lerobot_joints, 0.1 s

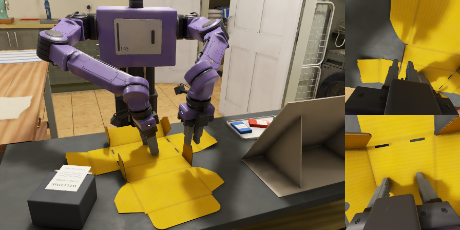R joints 86 17 74 76 -58 -75 -29, 529 -3 17, -6 21 -98, 97 26 0, 62. L joints 95 6 60 39 -27 -99 71, 632 113 90, -13 -4 -99, 24 -97 0, 20. Torso joints 791. Base. Camera 1360 -107 521, -89 19 -42, 20 98 3
{"right_j1.pos": 86.4, "right_j2.pos": 17.3, "right_j3.pos": 73.7, "right_j4.pos": 76.1, "right_j5.pos": -57.9, "right_j6.pos": -75.2, "right_j7.pos": -28.7, "right_grip.pos": 66, "left_j1.pos": 95.4, "left_j2.pos": 6.2, "left_j3.pos": 60.3, "left_j4.pos": 38.9, "left_j5.pos": -27.5, "left_j6.pos": -99.2, "left_j7.pos": 71.3, "left_grip.pos": 21, "t1.pos": 790.6, "forward.pos": 0.0, "left.pos": 0.0, "turn_left.pos": 0.0}

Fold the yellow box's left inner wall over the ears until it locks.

{"right_j1.pos": 84.9, "right_j2.pos": 17.0, "right_j3.pos": 73.4, "right_j4.pos": 75.0, "right_j5.pos": -58.8, "right_j6.pos": -74.0, "right_j7.pos": -30.1, "right_grip.pos": 66, "left_j1.pos": 94.1, "left_j2.pos": 5.0, "left_j3.pos": 60.4, "left_j4.pos": 36.0, "left_j5.pos": -27.2, "left_j6.pos": -99.8, "left_j7.pos": 70.3, "left_grip.pos": 21, "t1.pos": 789.6, "forward.pos": -0.1, "left.pos": 0.0, "turn_left.pos": 0.0}
